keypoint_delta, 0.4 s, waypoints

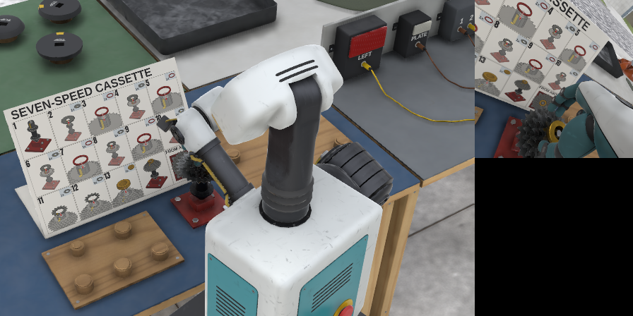R -64 1130 1343, 0 100 2, -36 -1 93, 45, tips 14 16 124, 24 76 125, 6 76 125, -10 40 66, -21 39 59. Base. Camera 1296, 2 65 76, 100 -3 0

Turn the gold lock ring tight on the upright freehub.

R537501519498500503501501495t502502500i500500500m500500500r500501499l501500499 B500500500
